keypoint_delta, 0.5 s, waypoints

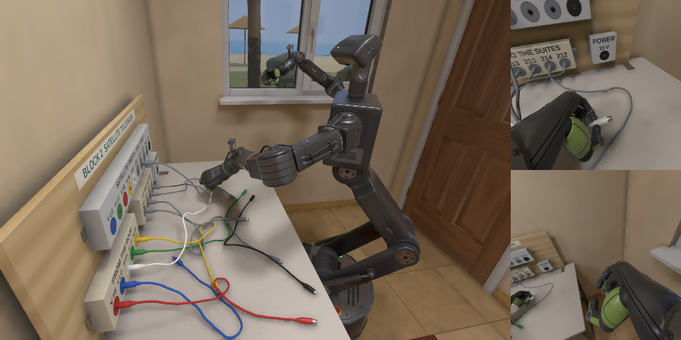R 67 207 1381, -28 71 -64, -91 1 41, 10, tips 17 29 106, 17 64 108, 6 43 74, -10 40 66, -22 39 60. L -166 544 926, -12 87 48, 96 -2 26, 0, tips 18 -35 106, 19 -56 108, 6 -44 63, -10 -41 57, -22 -41 52. Base. Camera 574, 1 45 89, 100 -3 0

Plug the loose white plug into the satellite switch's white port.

R501500501504499497496499501t500500500i500500500m500500499r500500500l500500500 L589455468463498495469499481t502483490i504516489m500499500r499498500l500499499 B500500500
